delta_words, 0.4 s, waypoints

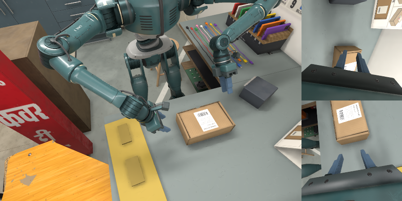R 14 605 316, 52 84 14, 27 0 -96, 54. L 301 585 461, 23 78 -58, 22 -62 -76, 30. Base. Camera 724, -6 81 58, 100 7 0

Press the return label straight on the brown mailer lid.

R left 75 up 2 near 32 tipnear 1 tipleft 6 open 7 L left 1 down 1 tipaway 0 B500500500
